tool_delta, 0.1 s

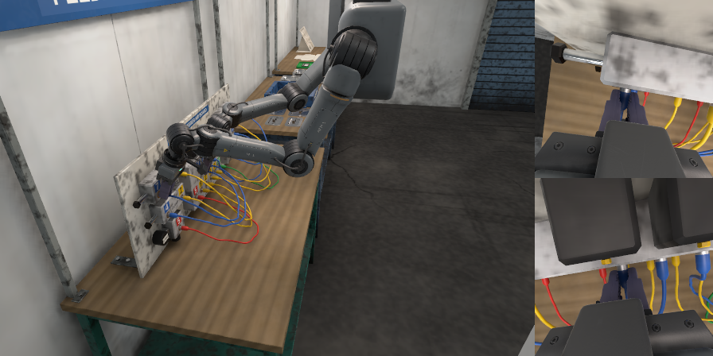R -261 672 1256, -36 93 8, 22 0 98, 14. L -332 592 955, -37 93 8, 22 0 98, 14. Base. Camera 871, -1 49 87, 100 2 0

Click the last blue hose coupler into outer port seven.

R510502499500501501486 L506502498500501501487 B500500500
